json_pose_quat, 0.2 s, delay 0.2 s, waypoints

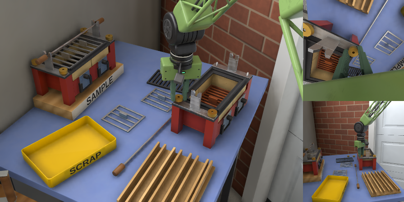R 867 19 128, 0 0 -100, 23 97 0, 25. Base. Camera 65 416 797, 74 -29 -60, -35 -94 1
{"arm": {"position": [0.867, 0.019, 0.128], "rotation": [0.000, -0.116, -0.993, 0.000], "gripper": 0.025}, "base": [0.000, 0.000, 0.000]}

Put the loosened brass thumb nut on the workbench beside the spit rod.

{"arm": {"position": [0.867, 0.019, 0.130], "rotation": [0.000, 0.179, -0.984, -0.001], "gripper": 0.000}}
